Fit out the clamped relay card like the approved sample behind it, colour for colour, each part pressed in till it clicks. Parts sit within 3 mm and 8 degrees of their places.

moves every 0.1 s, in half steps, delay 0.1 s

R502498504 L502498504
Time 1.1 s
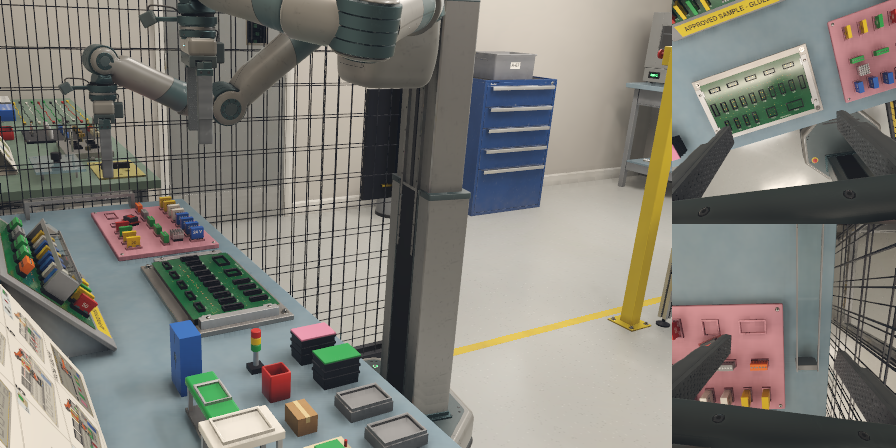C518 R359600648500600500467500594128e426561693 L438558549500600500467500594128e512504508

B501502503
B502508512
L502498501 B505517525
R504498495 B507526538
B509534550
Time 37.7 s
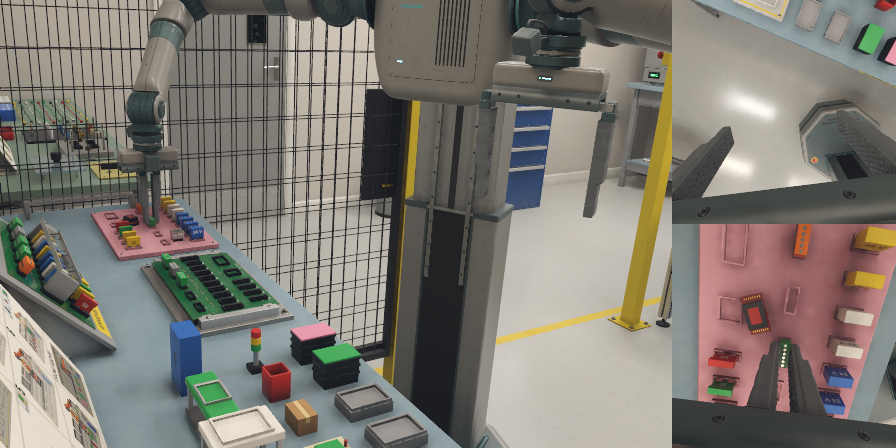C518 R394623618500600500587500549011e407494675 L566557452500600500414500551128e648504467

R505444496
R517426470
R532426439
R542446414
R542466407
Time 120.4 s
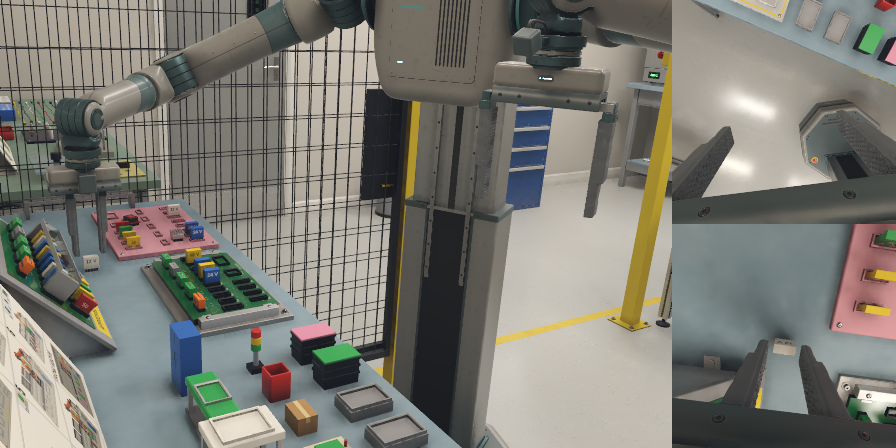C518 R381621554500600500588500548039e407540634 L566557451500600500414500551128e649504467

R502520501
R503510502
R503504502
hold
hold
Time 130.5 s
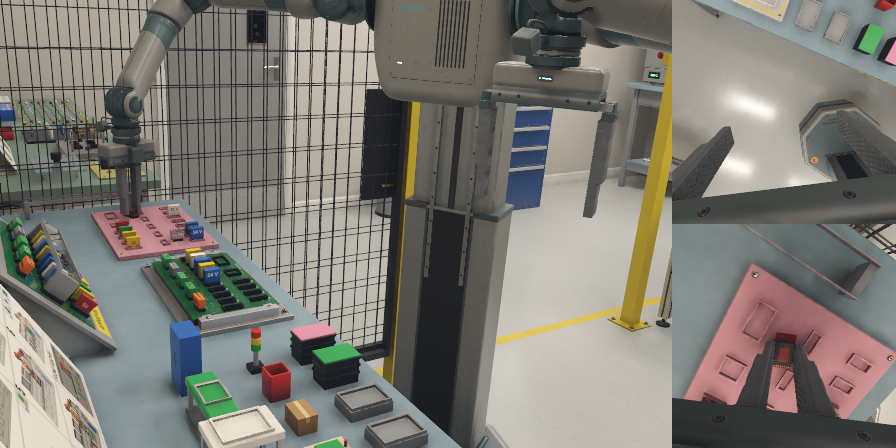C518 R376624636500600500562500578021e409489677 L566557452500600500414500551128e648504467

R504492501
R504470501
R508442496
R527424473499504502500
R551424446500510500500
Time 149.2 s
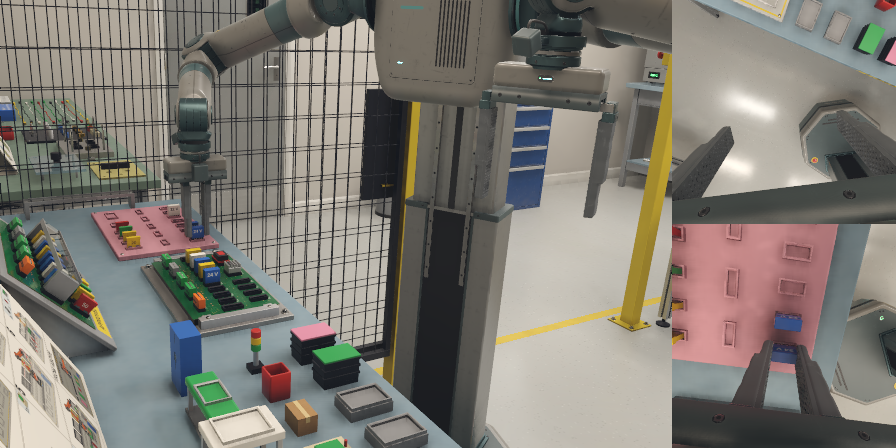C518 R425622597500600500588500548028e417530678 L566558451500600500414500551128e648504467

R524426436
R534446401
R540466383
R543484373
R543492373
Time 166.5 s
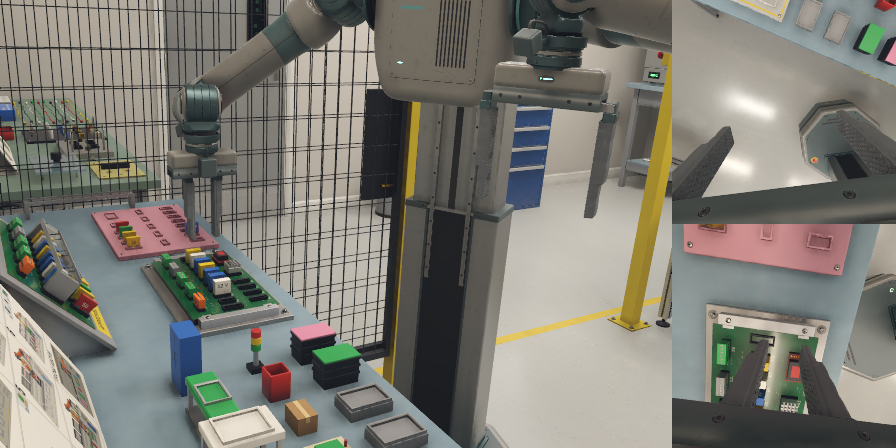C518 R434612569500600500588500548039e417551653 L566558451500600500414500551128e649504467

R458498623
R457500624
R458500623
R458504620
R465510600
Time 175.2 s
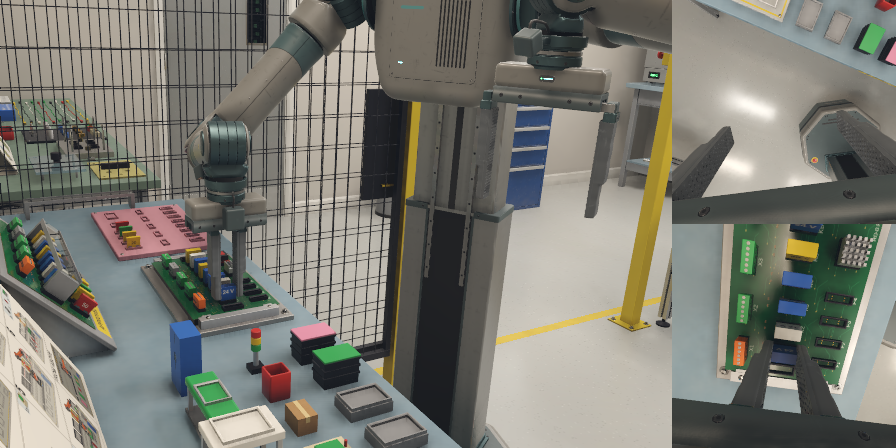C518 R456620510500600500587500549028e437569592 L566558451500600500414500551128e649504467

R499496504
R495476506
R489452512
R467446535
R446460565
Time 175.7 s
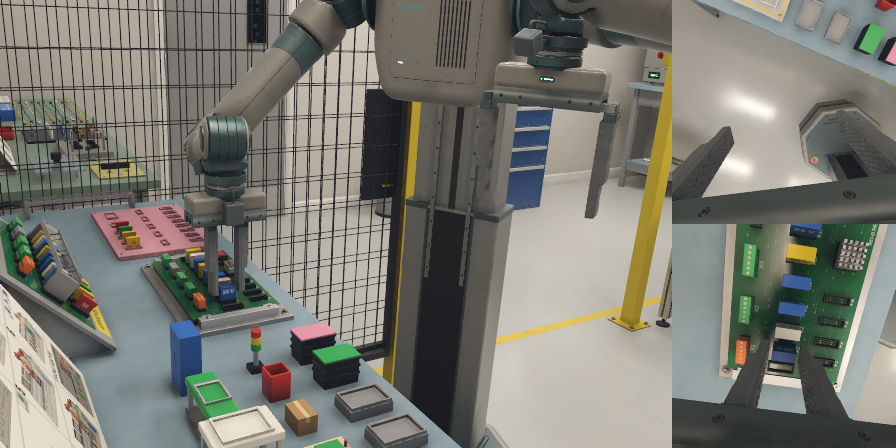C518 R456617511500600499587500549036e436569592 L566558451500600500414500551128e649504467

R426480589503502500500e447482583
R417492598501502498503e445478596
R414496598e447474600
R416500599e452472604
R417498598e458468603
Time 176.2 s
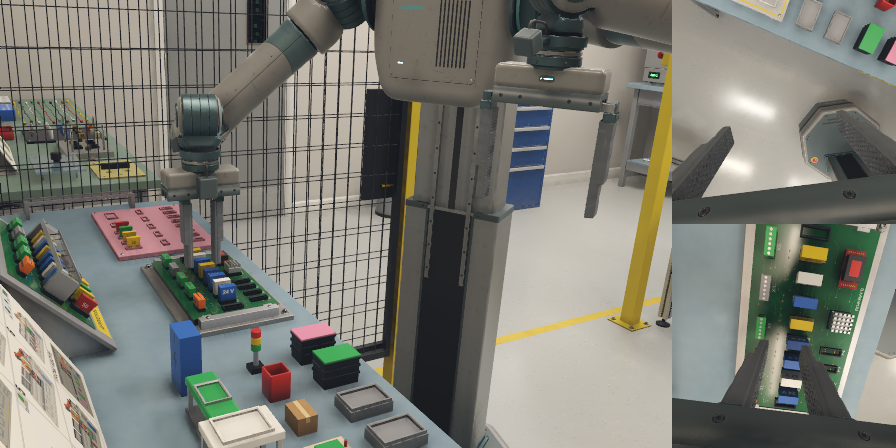C518 R441612527500600500588500548039e426564609 L566558451500600500414500551128e649504467

R417500598e462462603
R417498598e466458601
R417498598e469452601
R417498598e470448599
R417498598
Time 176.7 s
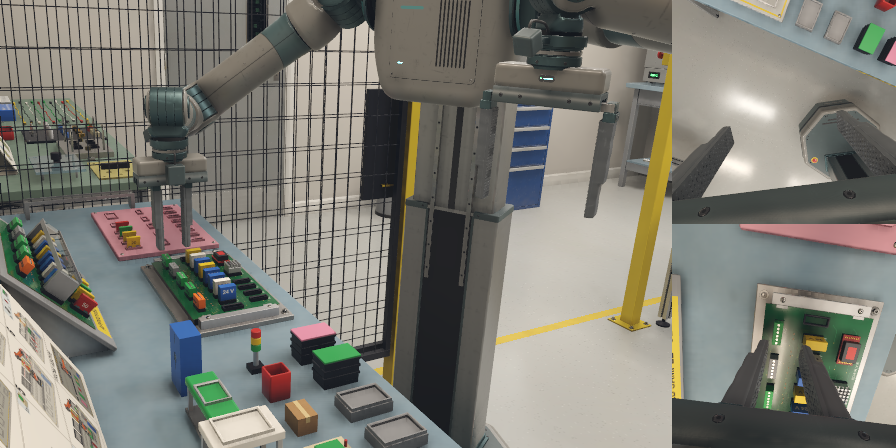C518 R423612548501600500587500548039e417556633 L566558451500600500414500551128e649504467

R417498598
R417498598
R418502596
R422506594
R437514578
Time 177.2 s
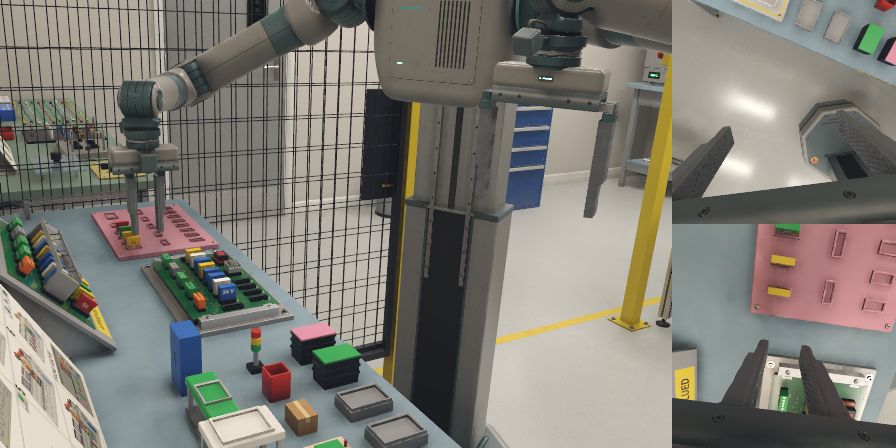C518 R404612569501600500587500548039e412543654 L566557451500600500414500551128e648504467

R451520558
R473518534
R488510516
hold
hold
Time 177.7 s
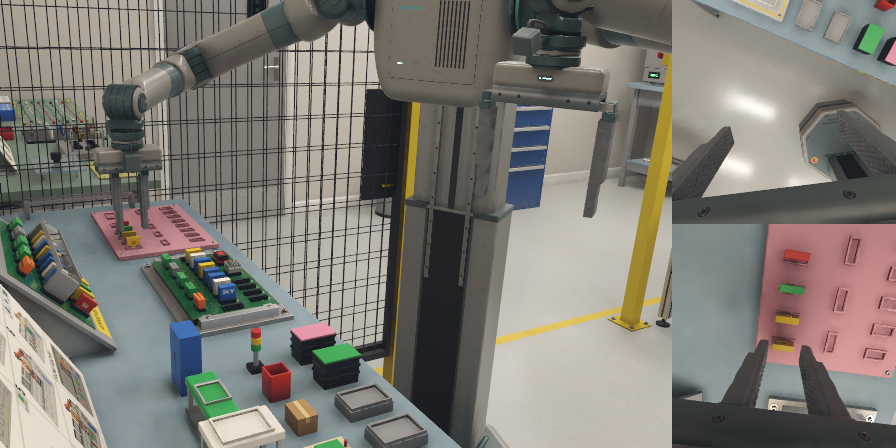C518 R394615581501600500587499548039e412535663 L566557451500600500414500551128e648504467

hold
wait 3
R504498501
hold
hold
hold
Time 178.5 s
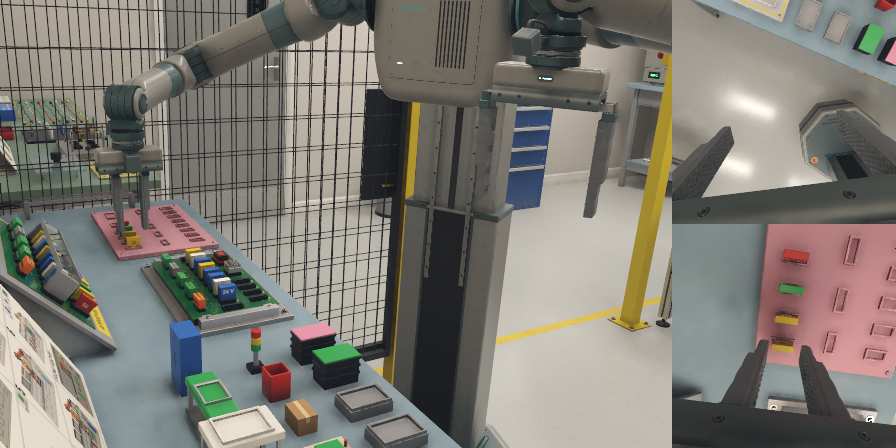C518 R395615581500600500588500548039e412535663 L566557451500600500414500551128e648504467

R501512498
R501524498
R502536497
R501534498500500503500
R500526500
R502514501
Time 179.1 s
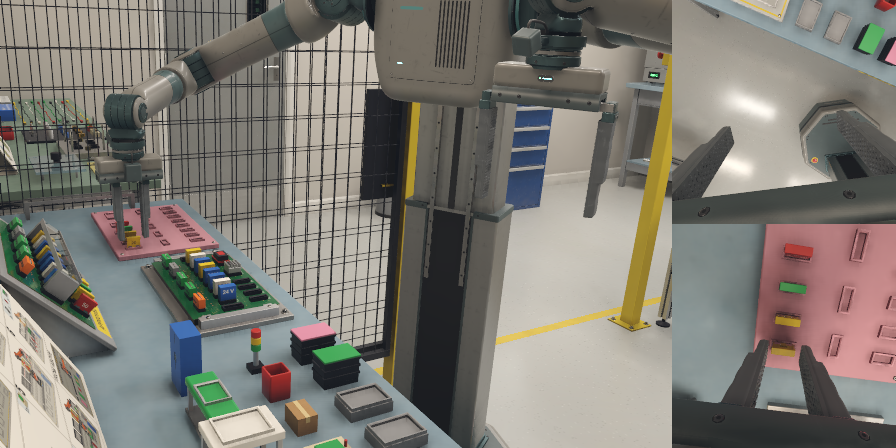C518 R395621580500600500587500548039e413539662 L566557451500600500414500551128e648504467

R502506501
hold
hold
R502498501500500500461
hold
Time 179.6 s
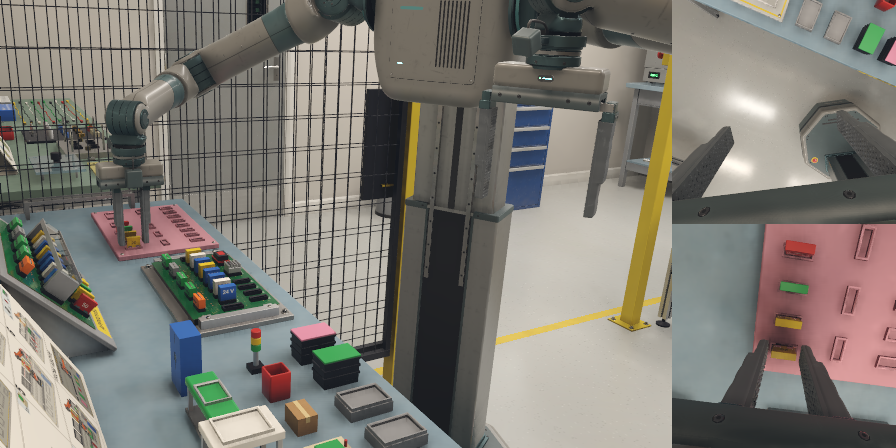C518 R394623580500600500587500548039e414540662 L566557451500600500414500551128e648504467

hold
hold
R502492501
R502470501
R507444497
R532426479
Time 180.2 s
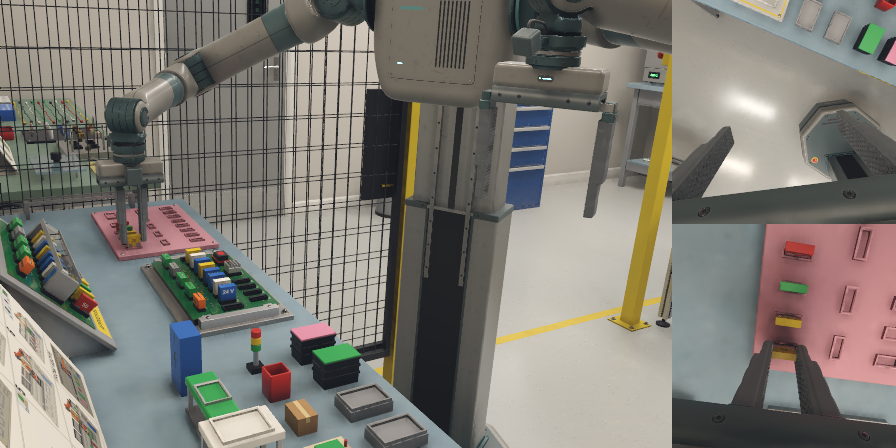C518 R395621580500600500587500548028e413539662 L566557451500600500414500551128e648504467

R562426459
R590444437
R603468426e505552432
R609486421
R610494419
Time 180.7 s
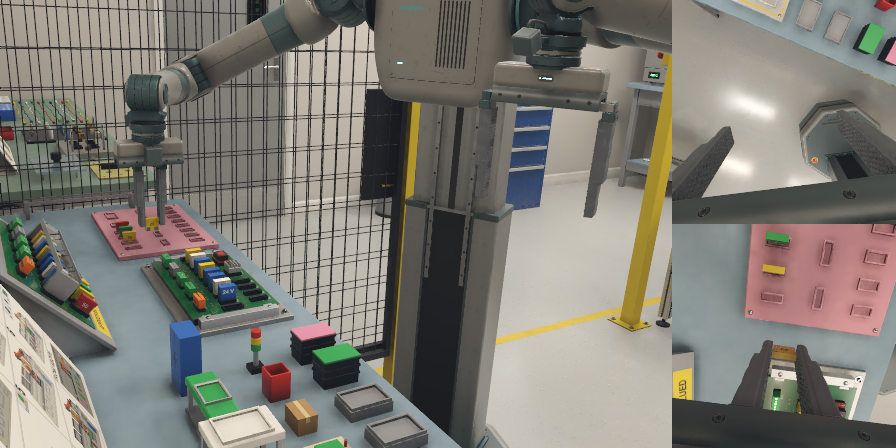C518 R412609567499600500588501548028e413544652 L566557451500600500414500551128e648504467

R612498420
R612498420
R612498420
R612498420498500499500
R612498420
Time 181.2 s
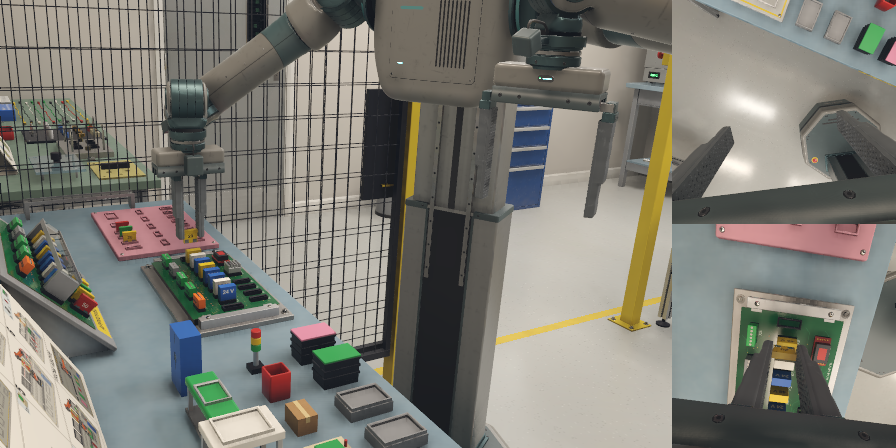C518 R434608551499600500588500548028e418557635 L566558451500600500414500551128e648504467

R612500420
R607510424e574566391
R598522430e585568406
R570540452
R538546475
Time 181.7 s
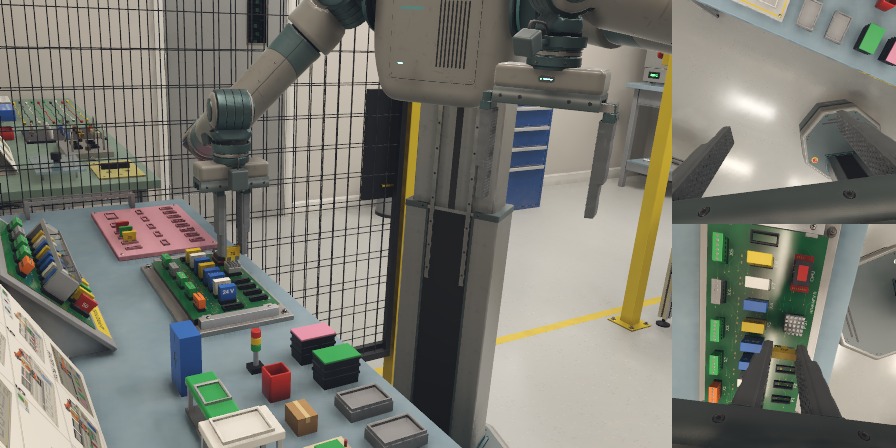C518 R457611534500600500588500548028e431571613 L566558451500600500414500551128e648504467

R511538495
hold
hold
hold
hold
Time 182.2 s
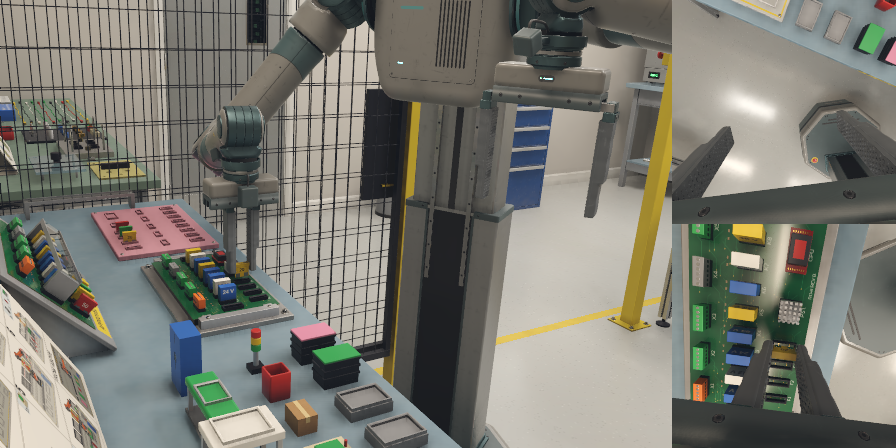C518 R459617532500600500588500548028e437575610 L566557451500600500414500551128e649504467

hold
hold
hold
R498498503
hold
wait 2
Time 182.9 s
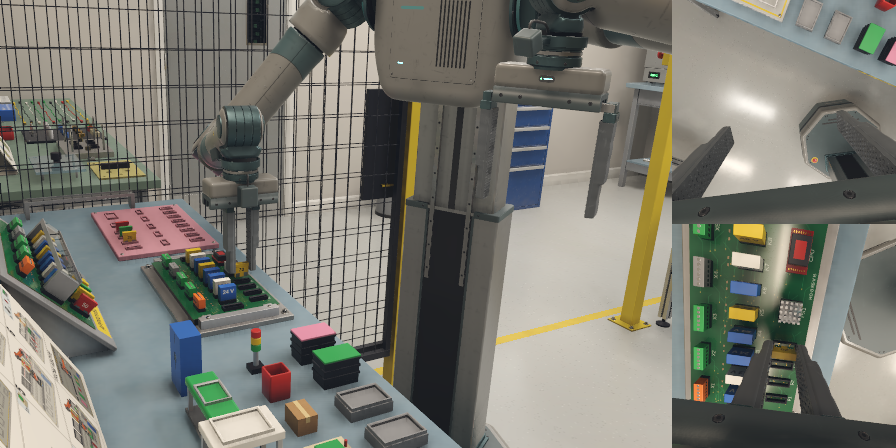C518 R459617532500600500588500548028e437575611 L566558451500600500414500551128e649504467

R502504501
R502512501
R502520501500498500500
R499524504
R500526507
R499532509
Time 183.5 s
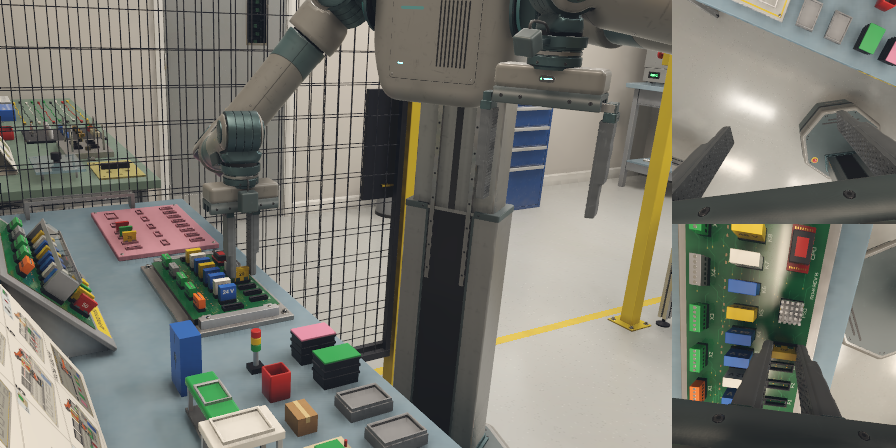C518 R459619532500600500587500549028e437575611 L566557451500600500414500551128e648504467

R500528507
R500522507
R499508504
R499494502
R499490502
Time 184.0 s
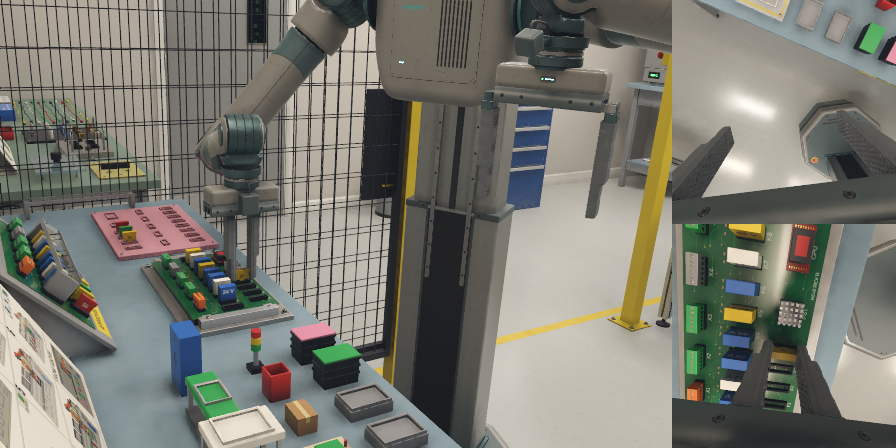C518 R459620532500600499587501549028e437576612 L566558451500600500414500551128e648504467

hold
hold
hold
hold
R500498503
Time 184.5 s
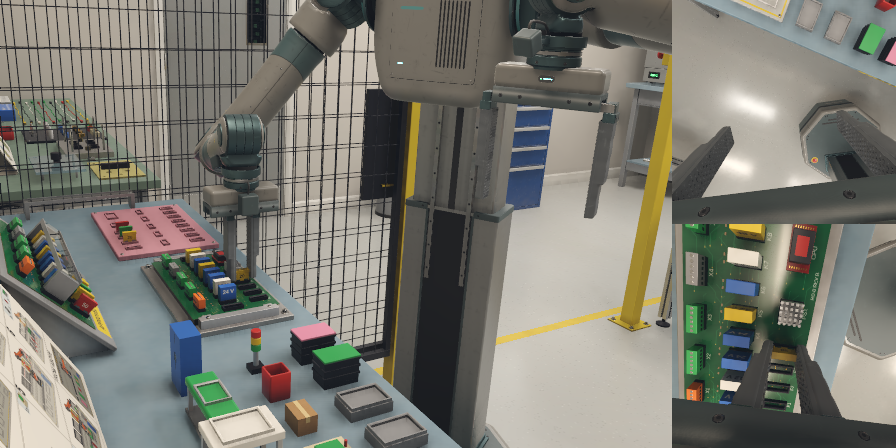C518 R459620532500600500587500549028e438576612 L566558451500600500414500551128e649504467

hold
hold
R500498503500500500500
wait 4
R499498502500500500510
R499498502500500500508
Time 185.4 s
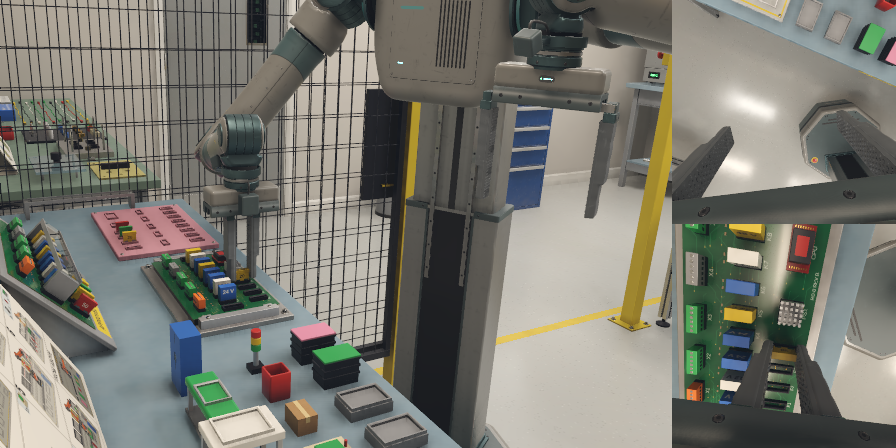C518 R459620532500600500587500549028e438576612 L566558451500600500414500551128e649504467

hold
R500500503
hold
R495482506
R488454513
R464442533
R438454559
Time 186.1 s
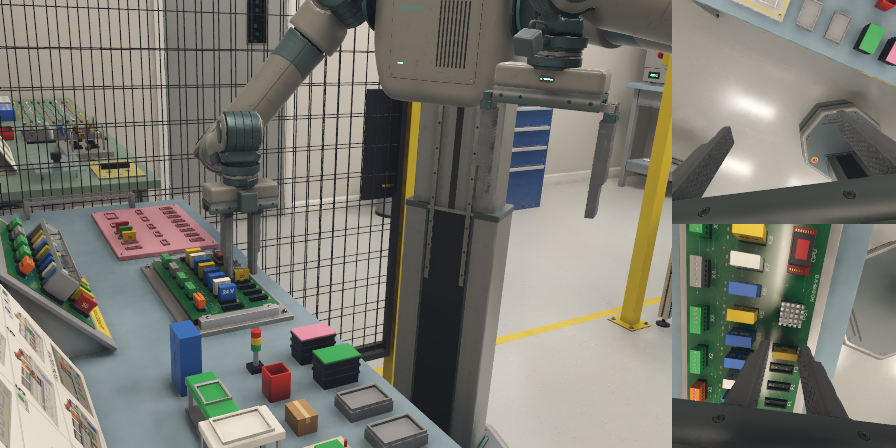C518 R459618533500600499587501549036e437575612 L566558451500600500414500551128e649504467

R413474580e446460582
R401490589503502500503e444454598
R400496591
R401498589
R404498588500500500500
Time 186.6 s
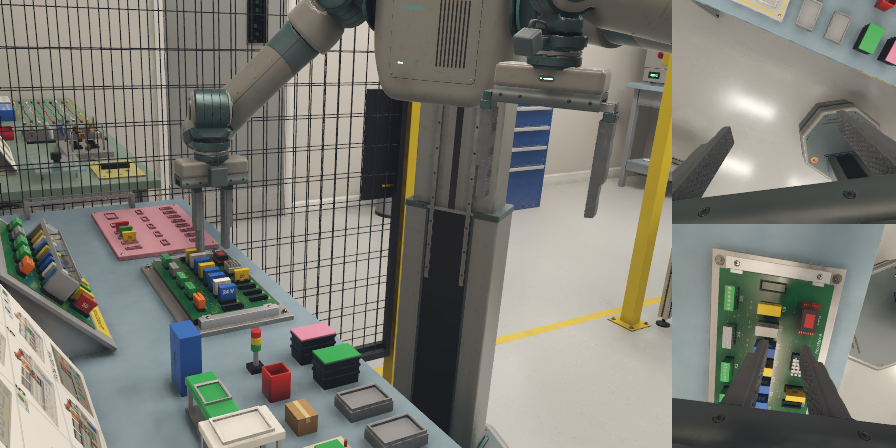C518 R441612548500600500587500549039e426567628 L566557451500600500414500551128e649504467

R402498587
R401498589
R401498589e470426597
R403498590
R403498590
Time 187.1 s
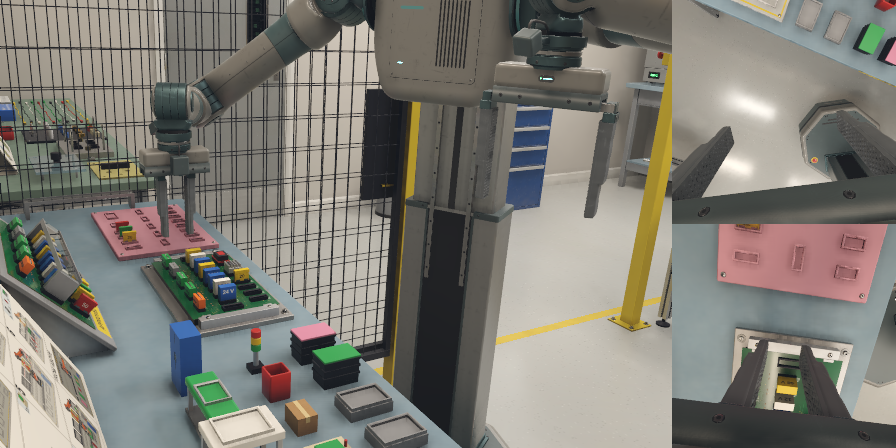C518 R420612567500600500587500549039e419554652 L566558451500600500414500551128e649504467

R401498589
R401498589
R402500587
R406504585
R419510575
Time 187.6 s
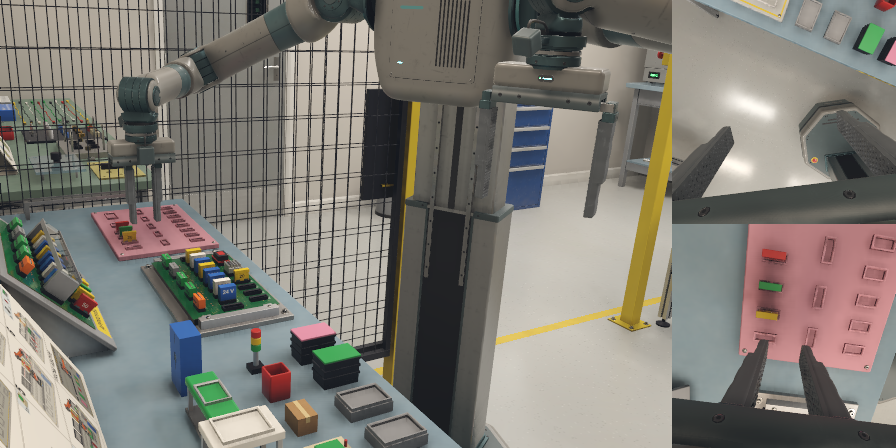C518 R398612586500600500587500549039e415536669 L566557451500600500414500551128e648504467

R438520559
R461520536
hold
R495502506
hold
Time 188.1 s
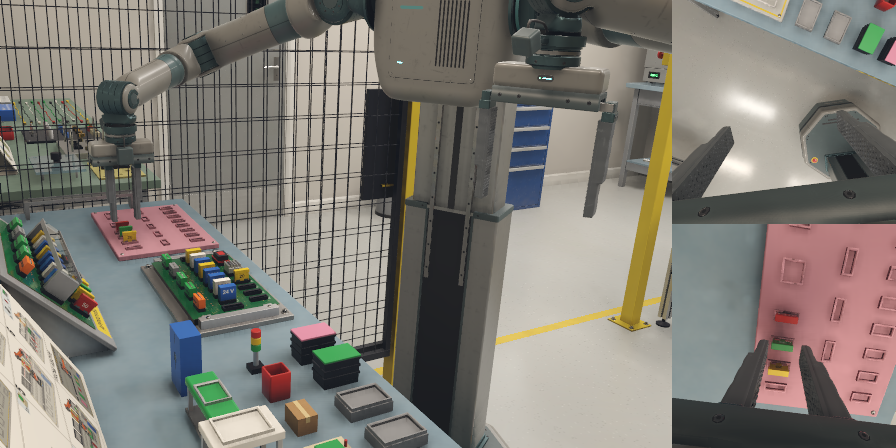C518 R385616597500600500587500549039e415529675 L566557452500600500414500551128e648504467

hold
hold
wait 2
R503498500
hold
hold
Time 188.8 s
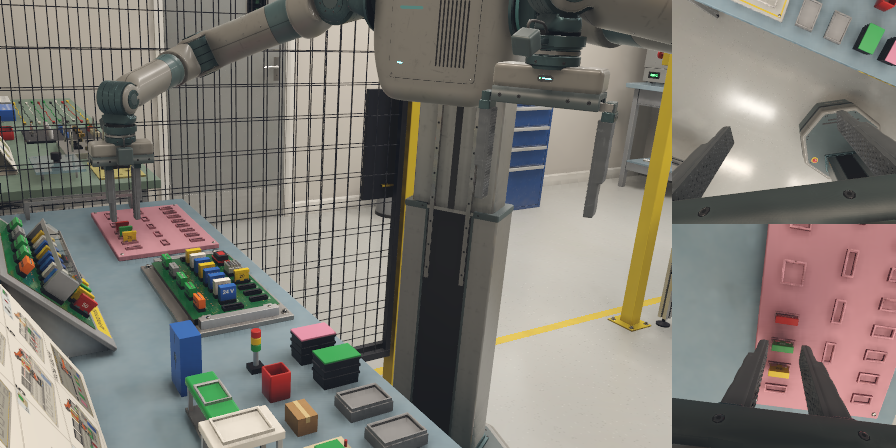C518 R385616597500600500587500549039e415528675 L566557451500600500414500551128e648504467

hold
R503510500
R502524497
R502534497
R503534500
R502526501
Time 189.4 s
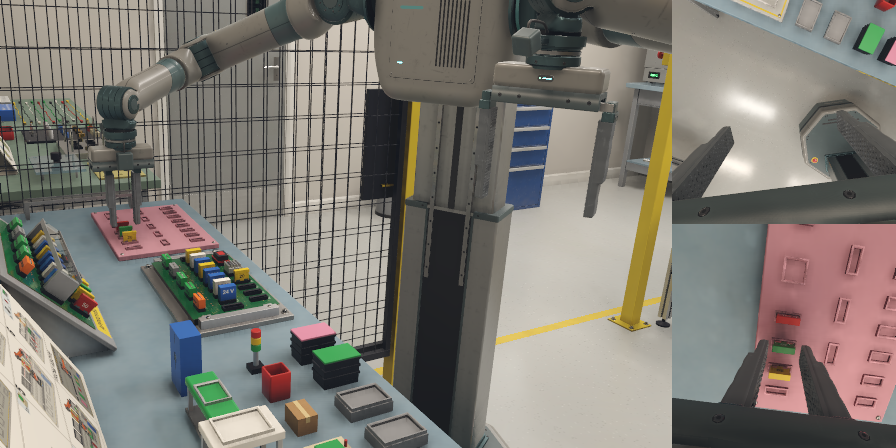C518 R385619597500600500587500549039e415532674 L566557451500600500414500551128e648504467

R502514501
R504506501
hold
hold
R502498501499500502461
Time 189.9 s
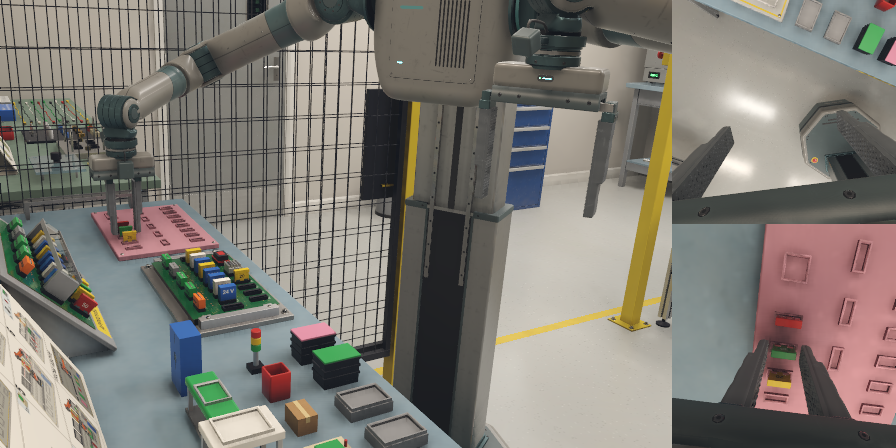C518 R385623597500600500587500549039e416534673 L566557451500600500414500551128e648504467

hold
hold
hold
R502494501
R502470501
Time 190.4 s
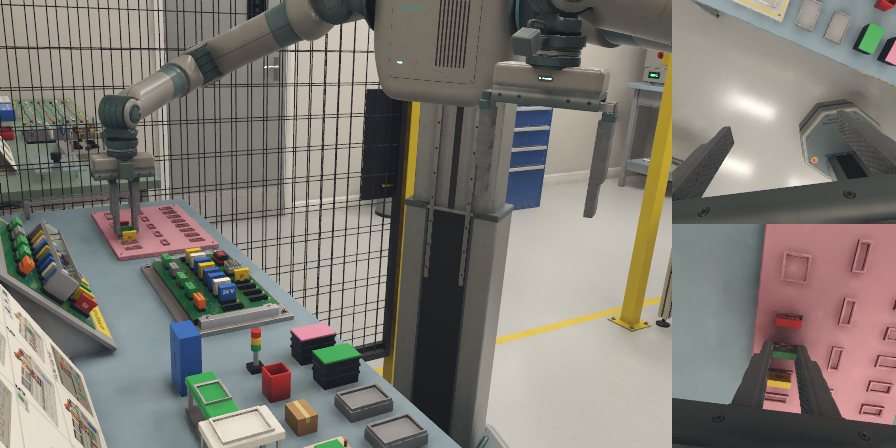C518 R385623597499600500587501549028e416534674 L566557451500600500414500551128e648504467

R507442497
R529424477
R558426453
R584444428
R597466414
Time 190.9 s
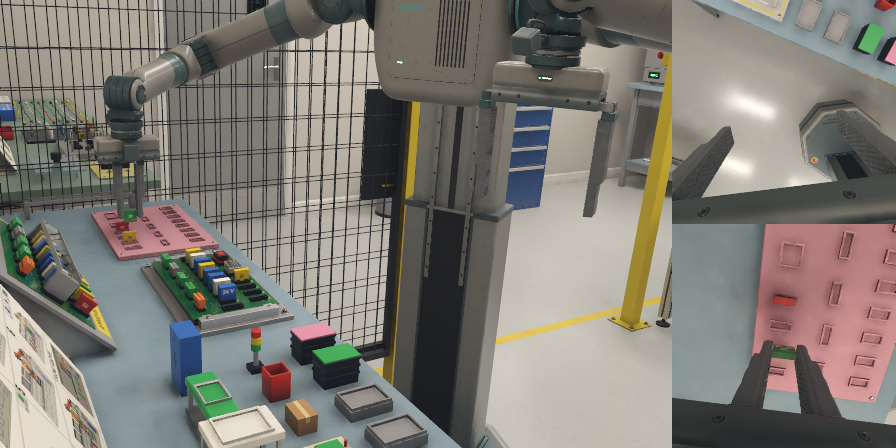C518 R391611592499600500587501549028e414530674 L566557452500600500414500551128e648504467

R600486409
R601494408
R603498409
R603498409
R604498407
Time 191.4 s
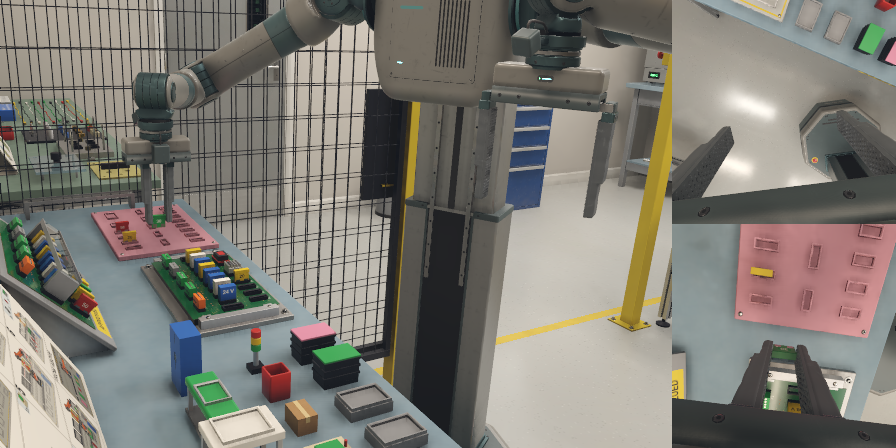C518 R412608572499600500587501548028e416546659 L566558451500600500414500551128e648504467

R603498409500500497500e524572389
R604498407e529566385
R603498409e533560383
R603498409e540558381
R602498411e545552380
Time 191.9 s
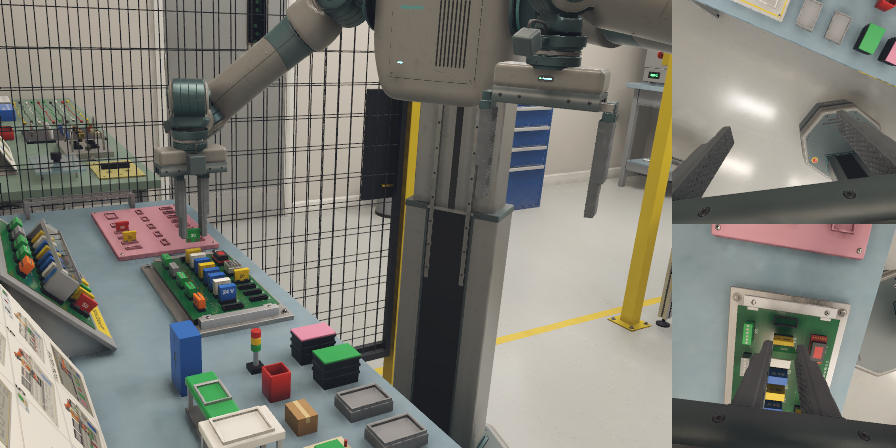C518 R435608552500600500587500548028e422561636 L566557451500600500414500551128e648504467

R602498411e551546379
R602500411e555540379
R598510413
R590524420
R564538445
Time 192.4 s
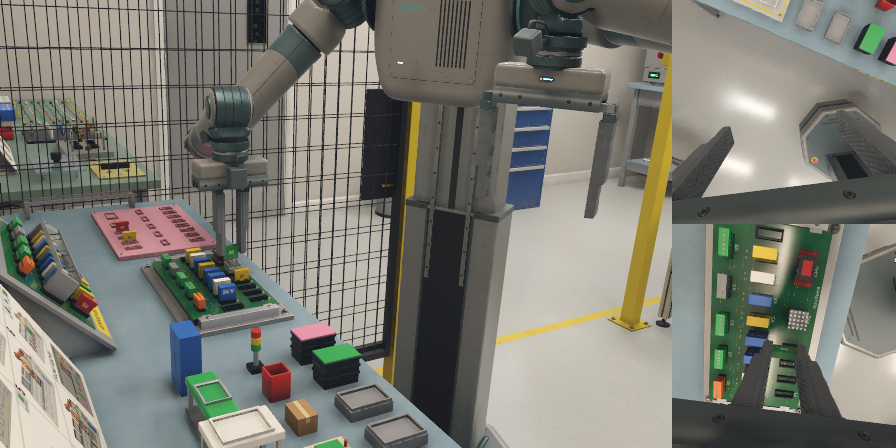C518 R457609532500600500587500548028e433571610 L566558451500600500414500551128e648504467

R536546471
R512536494497500500500
hold
hold
hold
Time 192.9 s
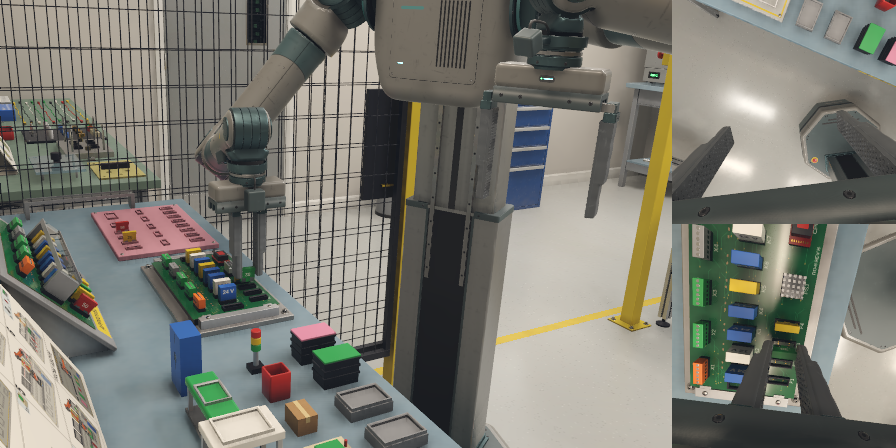C518 R463617526500600499587500548028e440576604 L566557451500600500414500551128e649504467

hold
hold
hold
R498498503
hold
hold
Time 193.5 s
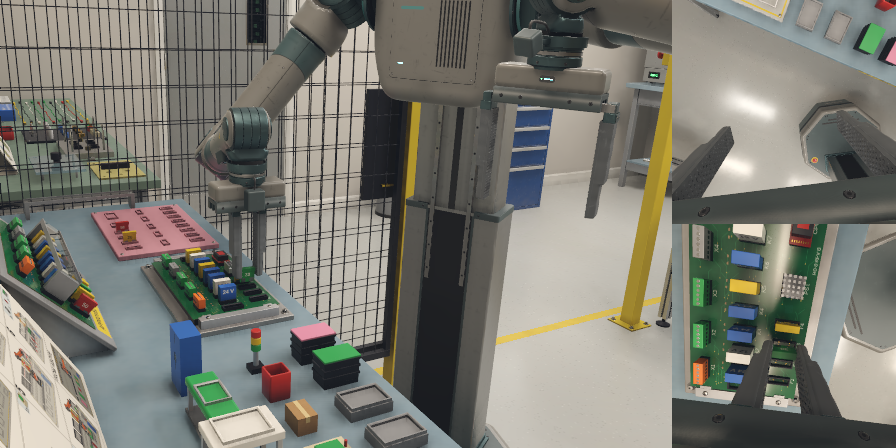C518 R463617526500600499587500549028e440576604 L566558451500600500414500551128e649504467

R499500502
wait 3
R500504503502500501500
R500510503
R502518504
R501524506
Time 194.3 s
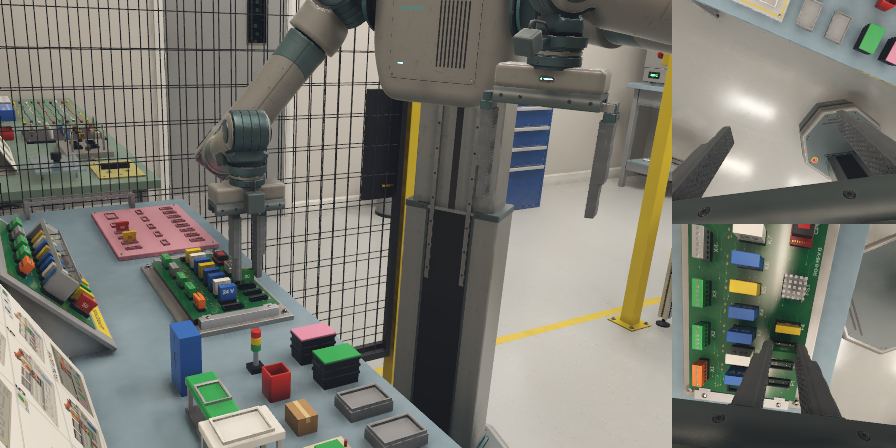C518 R463618526500600500587500549028e440576604 L566558451500600500414500551128e649504467

R500528507
R500528507
R499524509
R500522507
R501508506
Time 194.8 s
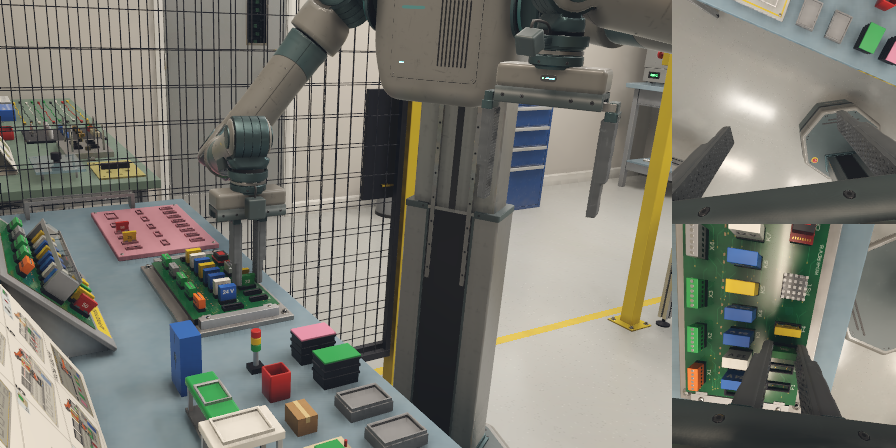C518 R463620526499600499587501549028e440577605 L567557452500600500414500551128e648504467

R500494503
R500492503
R500490503
hold
hold
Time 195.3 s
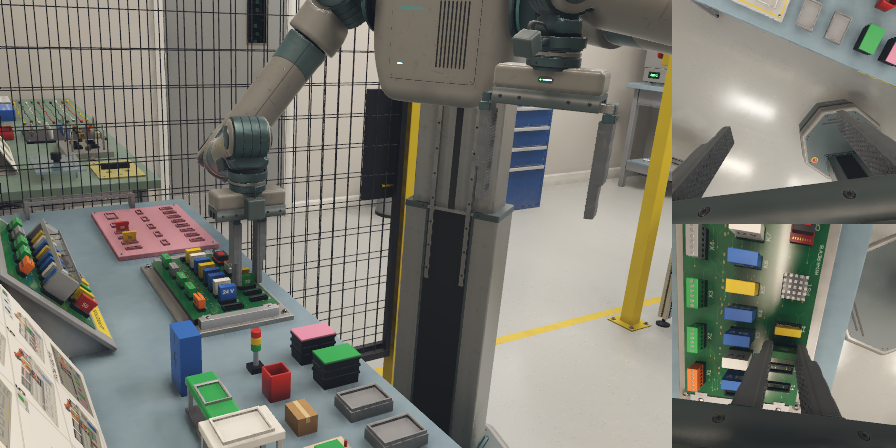C518 R463620526499600500587501548028e441577605 L566558451500600500414500551128e648504467

hold
R500498503500500500500
hold
hold
hold
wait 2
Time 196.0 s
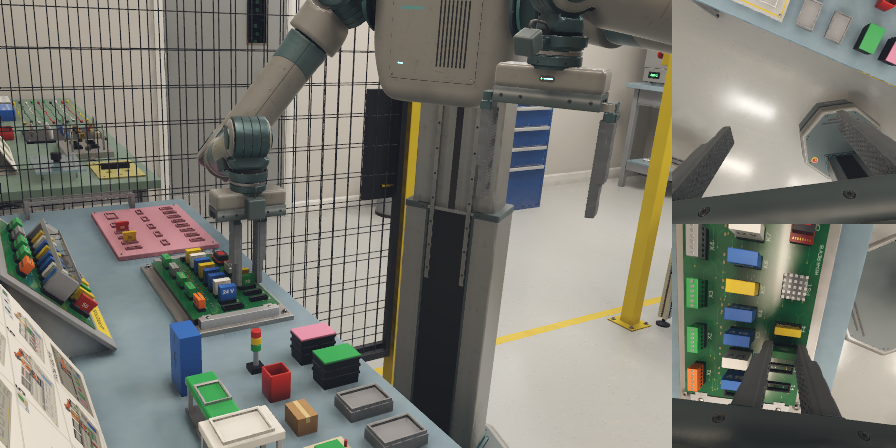C518 R463620526499600500587501548028e441577605 L566558451500600500414500551128e649504467

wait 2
R499498502500500500510
R499498502500500500508
hold
R495482506
R488456513
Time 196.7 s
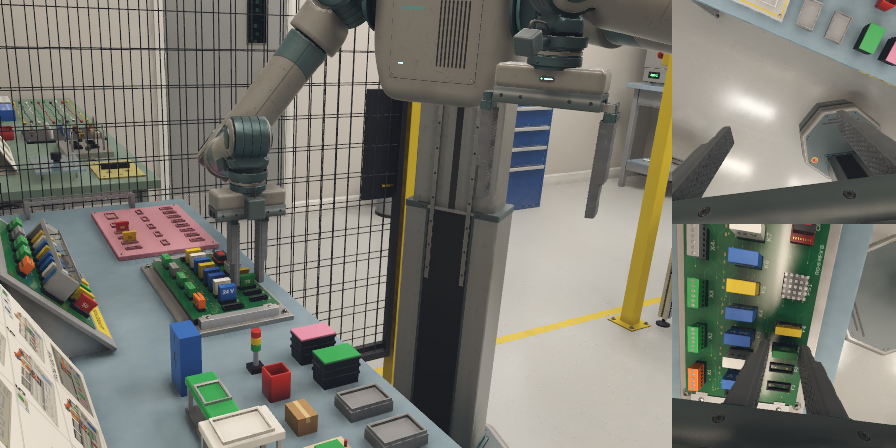C518 R463620526499600500587501548036e441577605 L566558451500600500414500551128e649504467

R467444533
R439454557
R415474577501500498500e443468579
R402490587501500498503e440462597
R399496588
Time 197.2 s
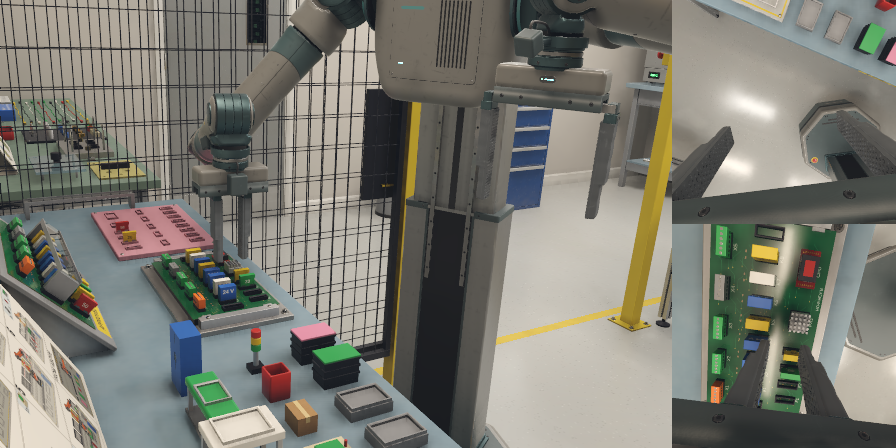C518 R452612536499600500587501548036e434573612 L566558451500600500414500551128e649504467

R402498587
R403498586
R403498586
R402498587
R402498587e464436597
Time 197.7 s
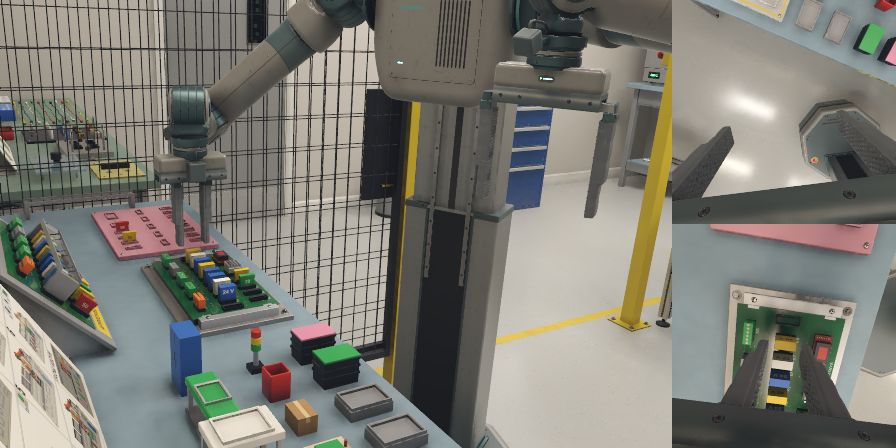C518 R428611556500600500587500549039e422561639 L566558451500600500414500551128e649504467

R402500587
R403498586
R403498586
R403498586
R405500587
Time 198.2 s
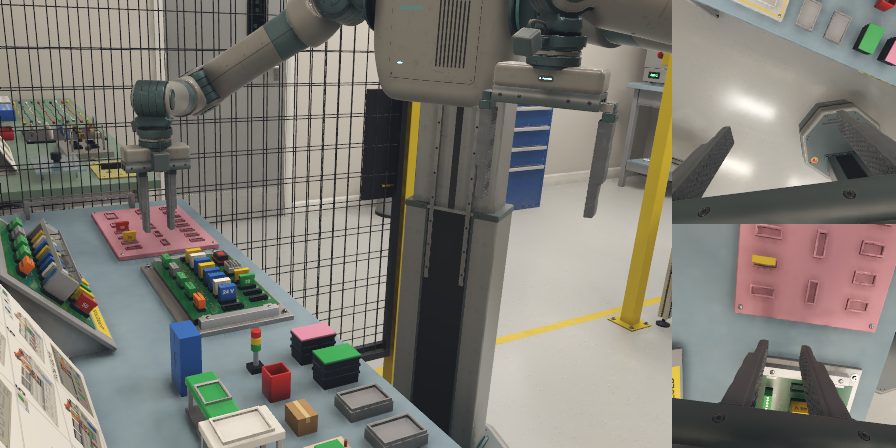C518 R409612573500600500587500549039e417549655 L566557451500600500414500551128e649504467

R407504584
R420510573
R437520556
R463520535
hold
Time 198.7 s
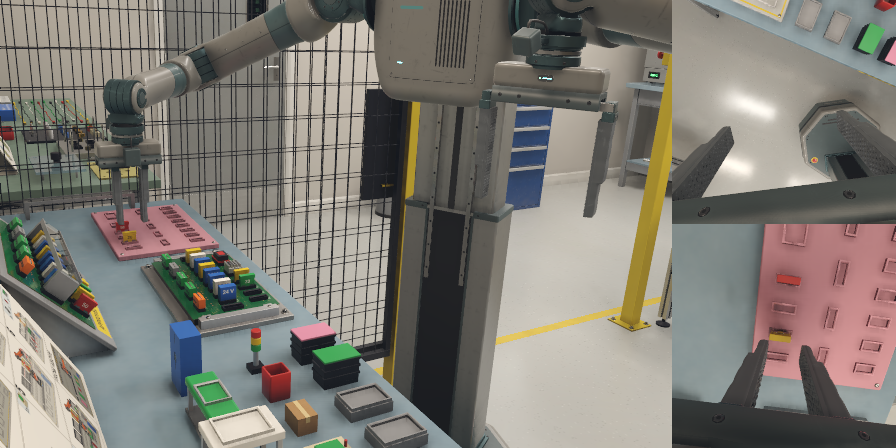C518 R391614588500600500587500549039e415536669 L566557452500600500414500551128e648504467

hold
R502498501
hold
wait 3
R503498500
hold
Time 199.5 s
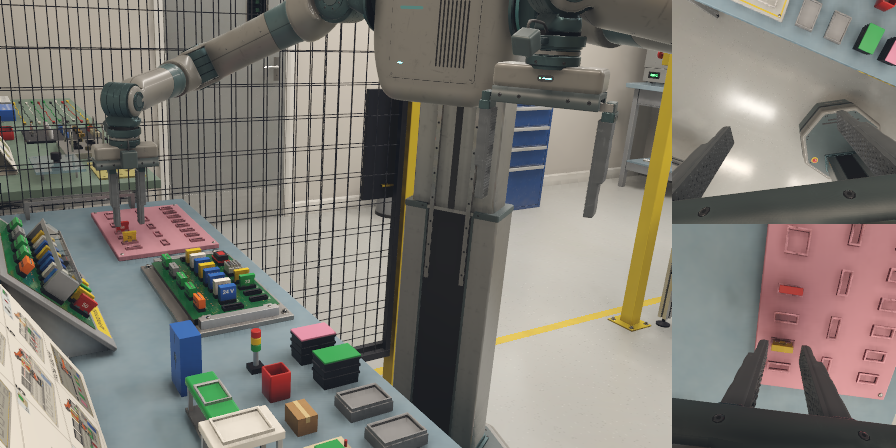C518 R390615589500600500587500549039e415536670 L566557451500600500414500551128e648504467

hold
hold
R503512500
R502524497
R502536497
R501534498
